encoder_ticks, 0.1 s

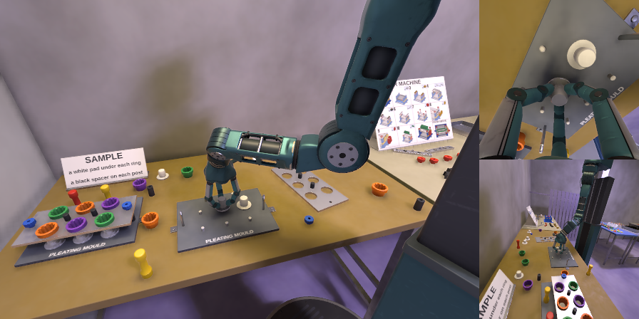R joints -37 0 91 -34 -69 -120, 385 161 46, 0 0 -100, -96 29 0, 21, tips 0 -18 152, 16 9 152, -17 10 152. Torso joints 812. Base. Camera -123 413 511, 74 -47 -49, -55 -83 -3
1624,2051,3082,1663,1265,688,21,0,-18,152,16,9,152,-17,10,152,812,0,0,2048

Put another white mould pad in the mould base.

1624,2052,3066,1660,1278,697,6,0,-3,144,-5,-2,139,4,-3,139,812,0,0,2048
